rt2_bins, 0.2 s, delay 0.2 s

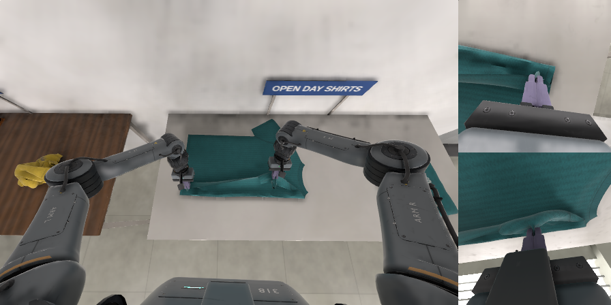R 405 -224 889, -37 -1 -93, 3 -100 0, 4. L 347 222 855, -37 -1 -93, -2 100 0, 3. Base. Head 2 69. Camera 216 2 1679, 36 1 -93, 3 -100 0

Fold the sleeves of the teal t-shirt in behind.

0 133 128 118 129 132 128 238 131 128 123 129 132 128 255 128 128 128 128 128
